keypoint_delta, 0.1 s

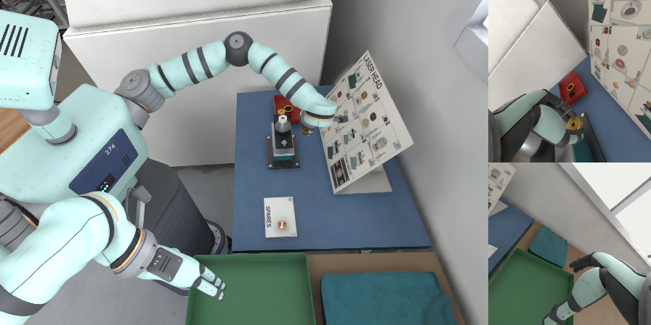R -135 449 83, 0 100 0, 91 0 -41, 81, tips 13 -10 103, 18 89 104, 3 90 105. L 144 668 590, 1 100 0, 21 0 -98, 21, tips 13 -21 104, 18 -54 106, 4 -54 105. Base. Camera 801, -9 82 57, 99 11 0

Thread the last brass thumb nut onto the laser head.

R500500500 L487450488502500521492499485t502483495i500512496m500507497 B500500500
